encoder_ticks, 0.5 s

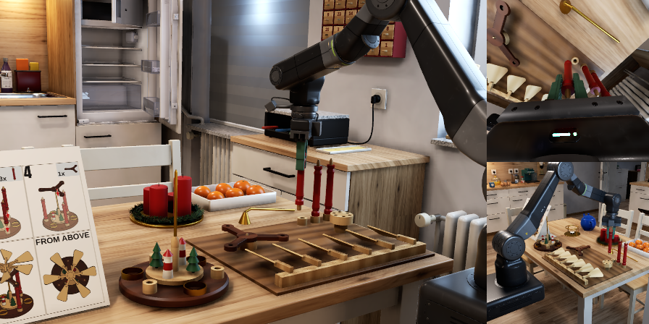R joints -3 50 60 0 70 -39, 683 -33 173, 0 0 -100, 67 -75 0, 21. Torso joints 425. Base. Camera -440 918 449, 81 -56 -18, -56 -83 3
2014,2618,2733,2048,2839,1608,21,425,0,0,2048

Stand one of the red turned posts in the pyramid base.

1893,2523,2876,2048,2793,1728,14,425,0,0,2048
